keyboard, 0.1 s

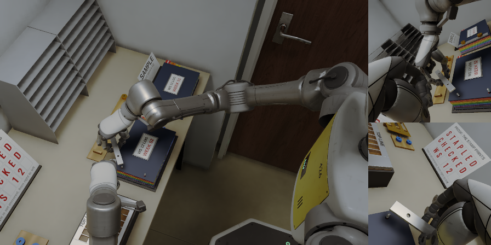R -147 1044 620, -1 100 1, -93 0 -37, 13, tips 16 36 134, 26 65 135, 7 65 135, -11 47 60. L -135 968 458, -5 96 26, 20 27 -94, 0, tips 25 -68 94, 24 -58 110, 6 -43 69, -11 -41 63. Base. Camera 1128, 6 82 57, 100 -8 0

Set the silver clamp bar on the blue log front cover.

R> d10 s11 q8 x13 L> thumb 0 -1 -1
